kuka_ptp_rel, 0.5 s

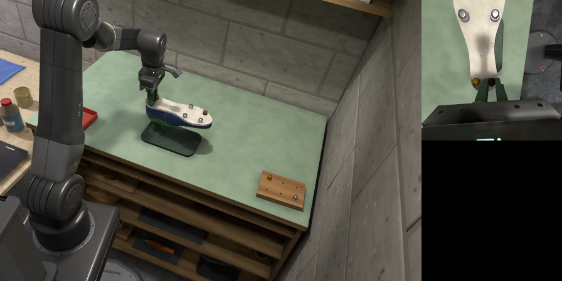R joints 9 31 86 0 63 -91, 523 -142 178, -1 0 -100, -99 15 1, 15. Torso joints 455. Base. Camera -413 -366 962, 71 0 -71, 12 -98 13

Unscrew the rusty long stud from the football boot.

PTP_REL {A1 0.07, A2 -0.04, A3 0.01, A4 0.19, A5 0.02, A6 -59.08}
GRIP(0.0)
